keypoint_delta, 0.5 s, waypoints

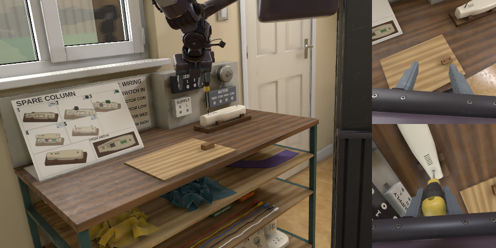R 74 195 1485, 0 100 1, 35 0 -94, 33. L 1 155 1081, -12 75 65, 98 0 18, 55. Base. Camera 1182, -2 26 97, 100 8 0

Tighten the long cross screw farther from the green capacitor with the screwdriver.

R499506502522501469479500528 L500500500 B500500500
